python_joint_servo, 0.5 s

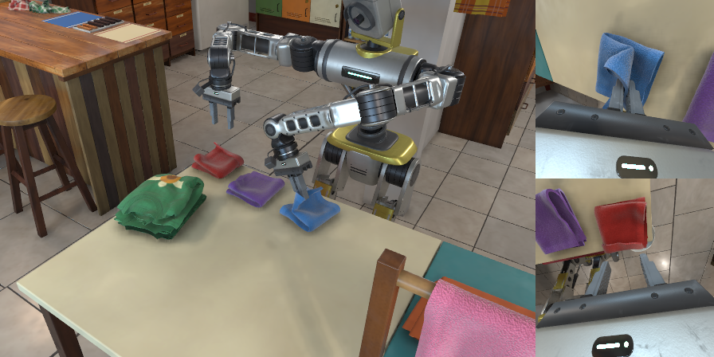R joints 75 90 -68 128 -86 95 35, 308 -358 991, 0 0 -100, 6 -100 0, 52. L joints 97 -12 -116 82 -83 93 81, 376 -13 892, 8 49 -87, -15 -86 -50, 7. Torso joints 414. Base. Camera 1286 509 1659, -68 -48 -56, -58 81 1
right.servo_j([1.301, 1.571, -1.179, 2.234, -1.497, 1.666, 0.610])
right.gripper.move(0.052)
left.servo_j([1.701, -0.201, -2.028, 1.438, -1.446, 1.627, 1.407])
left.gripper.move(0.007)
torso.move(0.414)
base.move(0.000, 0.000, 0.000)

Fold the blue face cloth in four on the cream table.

left.servo_j([1.649, -0.317, -2.078, 1.307, -1.451, 1.679, 1.392])
left.gripper.move(0.005)
